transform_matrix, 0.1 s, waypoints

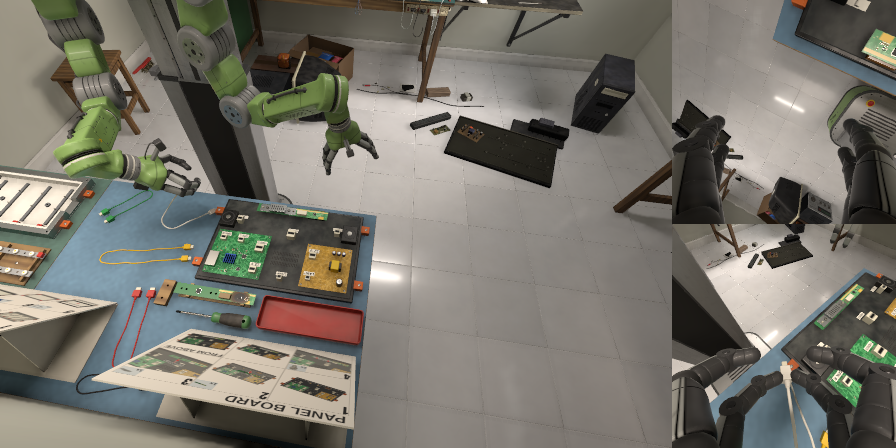R 288 104 154, -48 49 -73, 69 72 3, 44, tips 18 -30 130, 18 30 131, -18 14 146, -18 -9 143. L 126 524 140, -17 20 -96, 34 -90 -25, 126, tips 18 74 147, 18 -74 147, -18 -74 147, -18 74 147. Base. Camera 811 577 825, -55 -7 -83, -15 99 1
right matrix: -0.541 0.690 -0.481 0.288 0.487 0.723 0.490 0.104 0.686 0.031 -0.727 0.154; gripper: 0.044; thumb: 0.018 -0.030 0.130; index: 0.018 0.030 0.131; middle: -0.018 0.014 0.146; ring: -0.018 -0.009 0.143
left matrix: 0.923 0.345 -0.173 0.126 0.376 -0.905 0.200 0.524 -0.088 -0.250 -0.964 0.140; gripper: 0.126; thumb: 0.018 0.074 0.147; index: 0.018 -0.074 0.147; middle: -0.018 -0.074 0.147; ring: -0.018 0.074 0.147
base: 0.000 0.000 0.000

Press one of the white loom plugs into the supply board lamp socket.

right matrix: -0.589 0.656 -0.471 0.297 0.482 0.754 0.447 0.108 0.648 0.036 -0.760 0.176; index: 0.018 0.030 0.130; middle: -0.018 -0.005 0.137; ring: -0.018 0.008 0.134
left matrix: 0.922 0.345 -0.173 0.126 0.376 -0.905 0.200 0.524 -0.087 -0.250 -0.964 0.140
